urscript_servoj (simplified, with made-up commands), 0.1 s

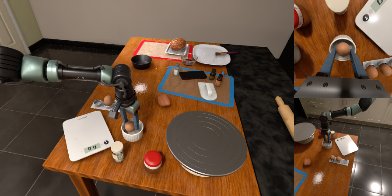R joints -13 53 62 45 -40 -77 -55, 603 -64 64, 10 5 -99, -46 89 0, 41. Torso joints 677. Camera 399 -504 606, 41 65 -64, 85 -53 0
servoj([-0.2323, 0.9197, 1.0825, 0.7821, -0.7007, -1.3379, -0.9526])
rq_move(123)
set_torso([0.677])

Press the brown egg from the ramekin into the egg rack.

servoj([-0.2661, 0.9253, 1.0789, 0.8635, -0.6942, -1.4041, -0.9681])
rq_move(129)
